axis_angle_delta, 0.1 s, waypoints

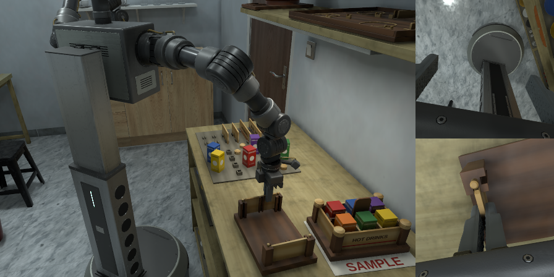R 4 -697 92, 0 0 -100, -74 -68 0, 5. L 338 189 421, 0 0 -100, 0 -100 0, 110. Base. Camera -850 -935 770, 78 43 -46, 47 -88 -2

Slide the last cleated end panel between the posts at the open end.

right position: 0.1 0.1 -1.1; rotation: -0.12 -0.01 0.99 0.5; gripper: 0.0
left position: 0.0 0.0 0.0; rotation: -0.13 -0.44 0.89 0.7
base: 0.0 0.0 0.1
